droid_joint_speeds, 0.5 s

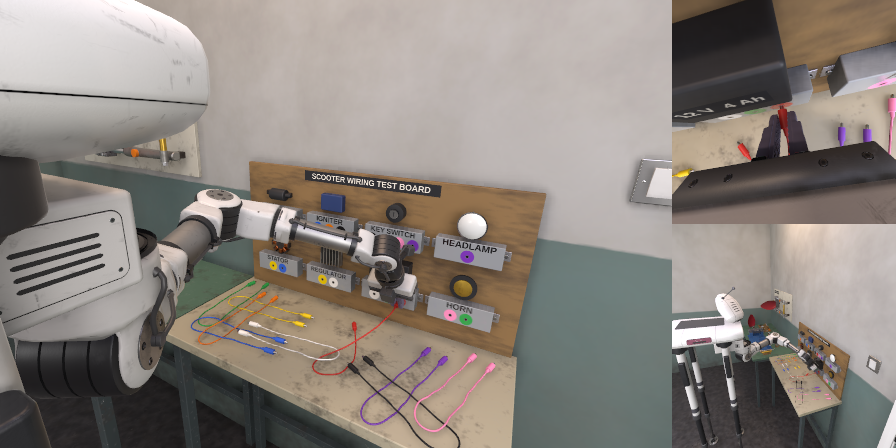R joints -33 97 103 97 -61 -63 -75, 874 -136 101, 56 -1 -83, -1 -100 0, 12. Torso joints 631. Base. Camera 84 -361 563, 84 44 -30, 47 -88 3

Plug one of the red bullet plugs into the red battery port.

[0.03, -0.02, -0.01, -0.10, -0.02, 0.02, 0.07, 1.00, 0.000, 0.000, 0.000, 0.000]
